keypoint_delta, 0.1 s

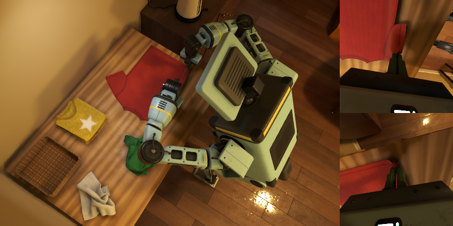R 248 1363 843, 8 100 -5, 84 -10 -53, 5. L 130 1302 553, 5 100 -3, 84 -6 -53, 3. Base. Camera 1412, 9 92 37, 100 -10 0

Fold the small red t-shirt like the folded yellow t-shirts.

R487497507508500497516495492 L474488516510499493502501498
